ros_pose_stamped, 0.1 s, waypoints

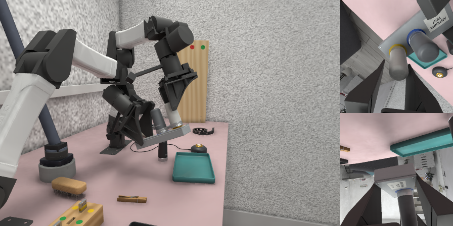R 254 77 109, 81 -19 -55, 20 98 -5, 64. L 335 71 215, 38 -12 -92, -41 86 -29, 43. Camera 455 -573 317, -19 97 -18, 98 19 2
right_pose: {position: {x: 0.2537, y: 0.0768, z: 0.1089}, orientation: {x: 0.075, y: 0.878, z: -0.070, w: 0.468}}
right_gripper: {position: 0.0637}
left_pose: {position: {x: 0.3346, y: 0.0713, z: 0.2146}, orientation: {x: -0.237, y: 0.950, z: -0.109, w: 0.174}}
left_gripper: {position: 0.0426}

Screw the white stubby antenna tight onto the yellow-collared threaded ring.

right_pose: {position: {x: 0.2540, y: 0.0773, z: 0.1092}, orientation: {x: 0.082, y: 0.877, z: -0.069, w: 0.468}}
right_gripper: {position: 0.0535}
left_pose: {position: {x: 0.3357, y: 0.0712, z: 0.2148}, orientation: {x: -0.515, y: 0.832, z: -0.158, w: 0.132}}
